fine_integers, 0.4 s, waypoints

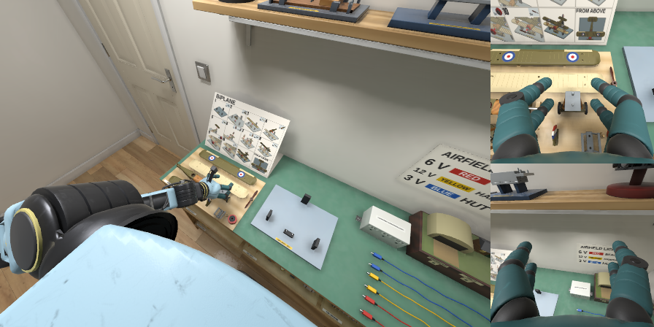R 444 -305 588, 94 18 -29, 17 -98 -5, 112, tips 19 -66 131, 19 66 131, -19 66 131, -19 -66 131. L 375 325 106, 71 -1 -71, -2 -100 0, 55, tips 19 34 131, 19 -37 132, -19 -37 132, -19 37 132. Base. Head 33 52. Camera 114 41 728, 52 34 -79, 54 -84 0
44352,-30505,58840,-24104,-1639,-17729,11170,1858,-6585,13116,1857,6569,13122,-1857,6569,13122,-1857,-6570,13121,37467,32503,10583,28976,-243,11994,5526,1858,3441,13145,1857,-3705,13156,-1857,-3705,13156,-1857,3712,13153,0,0,0,5760,9070

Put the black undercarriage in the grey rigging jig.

44342,-30507,58841,-24091,-1638,-17746,11170,1858,-6583,13117,1857,6567,13123,-1857,6567,13123,-1857,-6567,13123,37440,32440,9644,28982,-243,11966,3877,1858,2597,13048,1857,-2493,13061,-1857,-2493,13061,-1857,2500,13057,0,2,0,5755,9069
